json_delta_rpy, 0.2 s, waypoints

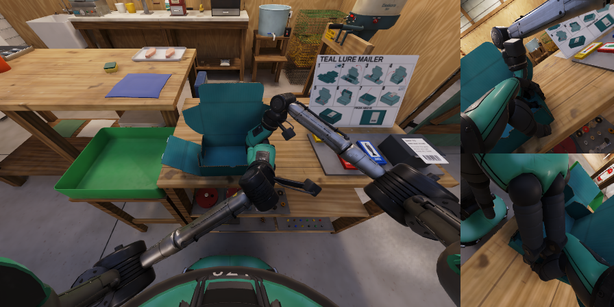R 492 -118 31, 2 -31 -95, -9 95 -31, 5, tips 15 37 123, 22 57 123, 5 57 123, -10 44 57, -22 42 51. L 407 -119 89, 34 -18 -92, -92 14 -36, 78, tips 15 0 124, 24 -94 126, 7 -93 126, -10 -40 66, -22 -39 60. Base. Head 0 46. Camera 115 -1 496, 64 0 -77, 0 -100 0

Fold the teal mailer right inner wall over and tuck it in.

{"right": {"position": {"x": 0.5, "y": 0.2, "z": -1.2}, "rotation": {"roll": 0.1, "pitch": -0.1, "yaw": -0.1}, "grip": 0.00, "thumb": {"thumb_x": 0.3, "thumb_y": 29.9, "thumb_z": -15.0}, "index": {"index_x": -1.0, "index_y": -7.9, "index_z": -3.0}, "middle": {"middle_x": 0.0, "middle_y": -8.1, "middle_z": -3.2}, "ring": {"ring_x": 0.2, "ring_y": -0.3, "ring_z": -0.6}, "little": {"little_x": 0.5, "little_y": -0.4, "little_z": 0.5}}, "left": {"position": {"x": 0.0, "y": 0.2, "z": -14.9}, "rotation": {"roll": 0.0, "pitch": -0.1, "yaw": -0.1}, "thumb": {"thumb_x": 0.3, "thumb_y": -0.8, "thumb_z": -0.1}, "middle": {"middle_x": 0.0, "middle_y": 0.6, "middle_z": -0.1}, "little": {"little_x": 0.0, "little_y": -0.1, "little_z": -0.1}}, "base": {"forward": 0.0, "left": 0.1, "turn_left": 0.0}}
